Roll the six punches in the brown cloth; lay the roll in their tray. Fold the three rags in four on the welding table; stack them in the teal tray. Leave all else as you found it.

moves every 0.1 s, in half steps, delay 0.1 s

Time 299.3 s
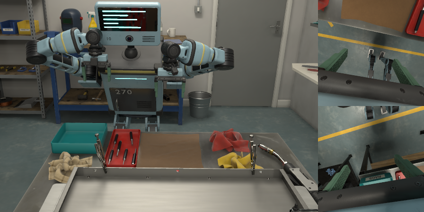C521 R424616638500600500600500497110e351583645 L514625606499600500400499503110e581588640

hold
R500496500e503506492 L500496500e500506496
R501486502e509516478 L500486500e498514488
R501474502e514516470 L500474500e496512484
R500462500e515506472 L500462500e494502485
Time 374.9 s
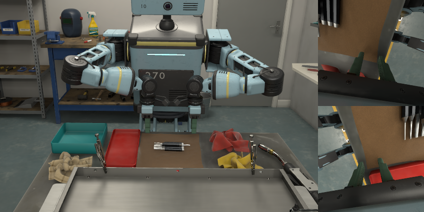C521 R489657585500600500496500400034e417584567 L541657583500600500503500600035e617595571

L500500500498450501500
L500500500498436501500e504508503
L500500500500428500500
L499500498500422500500
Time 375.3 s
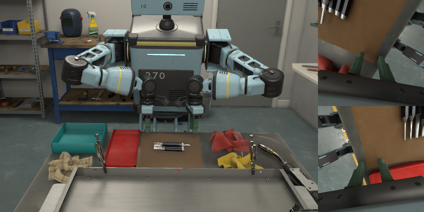C521 R489657585500600500496500400034e417584567 L541657583500600500467500594035e617597571

L500500500501416502500
L500500500501412502500
L500500500500408500500
L500500500500406500500
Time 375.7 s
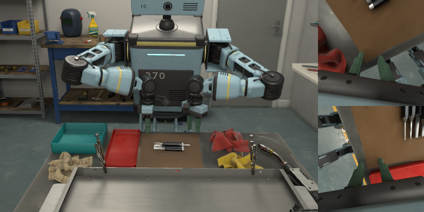C521 R489657585500600500496500400034e417584567 L541657583499600501422499563035e618600573

L500500500500404500500
L502500499500404500500e501516506
L500500500498408501500
L501502502498410501500
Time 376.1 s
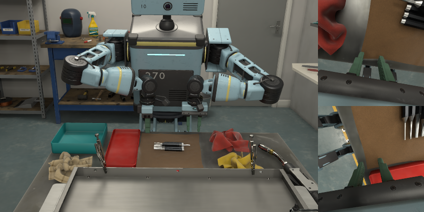C521 R489657585500600500496500400034e417584567 L541657583499600501400500497035e618605574

L500500500500414500500
L500500500500418500500
L500500500500424500500
L500500500500432500500
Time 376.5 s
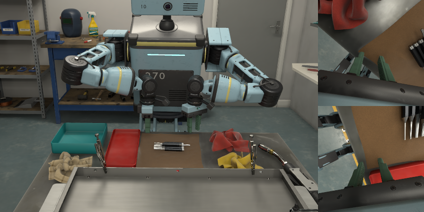C521 R489657585500600500496500400034e417584567 L541657583499600500422500438035e618609576

L500500500500442500500
L500500500500466500500
L500500500500488500500
hold
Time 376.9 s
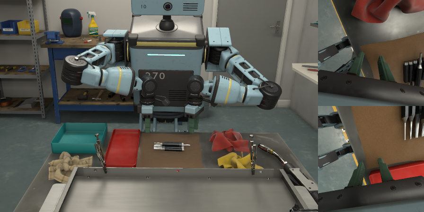C521 R489657585500600500496500400034e417584567 L541657583500600500453500412035e617612577

hold
R497502499 L500502500500492500500
R496504497 L502504499500482500500e504498503
R495506496 L505506497500474500500
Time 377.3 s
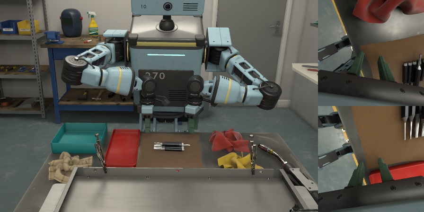C521 R489657585500600500496500400034e417584567 L541657583500600500456500410035e617612577

R495506496 L507506496498468501500
R494506497 L506508499500466500500
R493506495 L506506499500466500500
R495508494 L504508498500470500500
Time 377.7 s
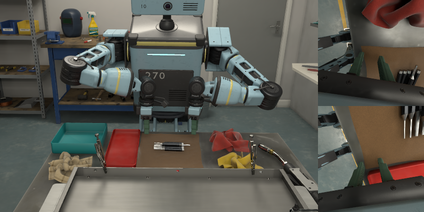C521 R488659584500600500496500400034e415584568 L542659583500600500477500403035e619613579

R495508496 L504508498500476500500
R497508499 L502508499500484500500
R499506498 L502508499500492500500
R499506498 L500508500500496500500
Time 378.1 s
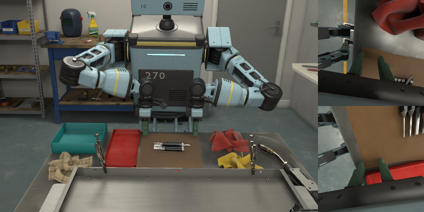C521 R487660583500600501496501400034e414585568 L543661583500600500496500400035e620615581

R500508500 L500508500
R500510500 L500508500
R500508500 L500508500
R500506500 L500506500
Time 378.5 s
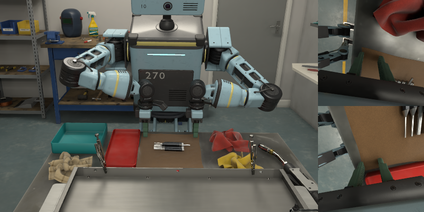C521 R487662583500600500496500400034e414586569 L543662583500600500497500400035e620616581

R501504502 L500504500
hold
R500502500
hold
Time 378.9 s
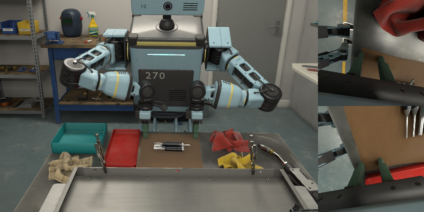C521 R487663583500600500496500400034e415587569 L543663583500600500497500400035e620616582

hold
L500502500
R500504500 L500504500
hold
L500502500500500500497
R500506500
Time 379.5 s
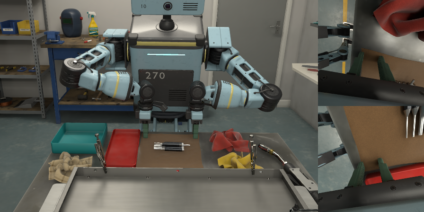C521 R487663583500600500496500400034e415587569 L543664583500600500497500400035e620616582

hold
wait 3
R499504498500500500496 L502504499500500500497
R498504496500500500492 L501504497500500500494
L500504496
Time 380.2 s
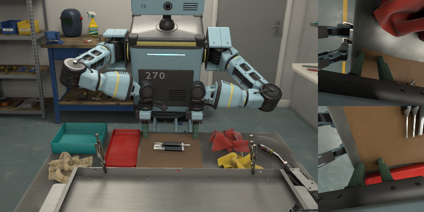C521 R487663583500600500496500400032e415587568 L543664583500600500497500400032e620616582

R500504496500500500496 L500504496500500500495
L500504496
R500504496500500500495 L500504496500500500496
R500504496 L502504495
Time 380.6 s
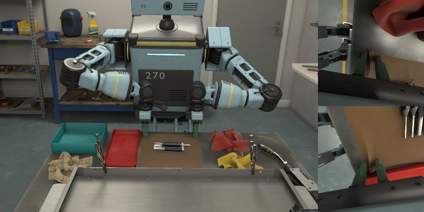C521 R487663582500600500496500400022e415587569 L543664582500600500497500400021e620616582

R499504494500500500496 L500504496500500500496
L500504496
R500504496500500500496 L500504496500500500496
R500504496 L500504496
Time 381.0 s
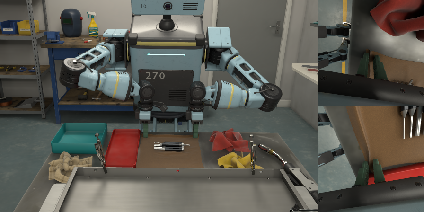C521 R487663582500600500497500400013e414587569 L543664581500600500497500400014e620616582

R500504496500500500497 L500504496500500500497
R499504494 L502504495
hold
R498504496 L500504496
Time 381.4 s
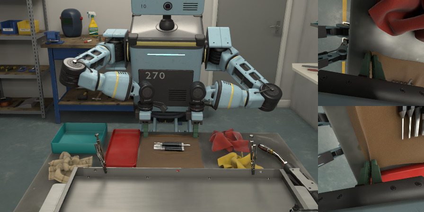C521 R487663581500600500497500400005e414587569 L543664581499600500497500400007e620616582

R498504496 L500504496
L500504496
hold
hold
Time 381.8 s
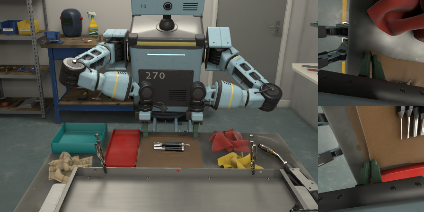C521 R487663580500600500497500400005e414587569 L543664580500600500497500400007e620616582

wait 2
R500496496 L500498496
R499488494503502501500 L501488493502500499500
R500480491504502500500e497480499 L501480488504500500495
R499474489504500500500 L500474487504500500500
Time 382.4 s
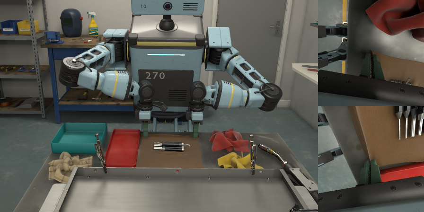C521 R487661580500600501496501400003e414586569 L543662579500600501497501400004e620615581

R500472487507500501500 L500472487506500499500
R500474487509500500500 L499472485507500501500
R499474480509500500500 L499474480509500500500
R499474476512500501500 L500474478513500500500
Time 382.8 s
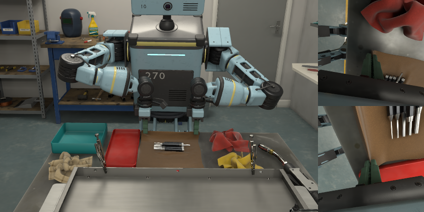C521 R487656577500600506496506400003e413581569 L543657576500600505497505400003e619612579

R499472471513500500500 L499474471515500499500
R500474469515500499500 L500474469515500499500e494466480
R499480467518500500500 L501478468516500501500e496458479
R499486467518500500500 L500484466518500500500e491472482
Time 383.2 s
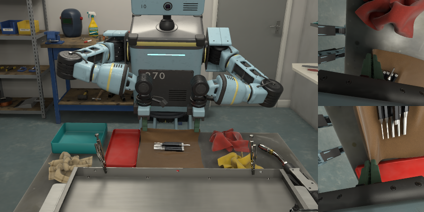C521 R486650571501599515497515401003e412579569 L542651571500599516497516401003e618607575

R500494469518500500500 L500494466520500499500e485490485
R499498467519500502500 L499498467520500499500e482496487
R499504467521500501500 L500502466520500499500e481490485
R499504467521500501500 L500504464521500501500e479482482
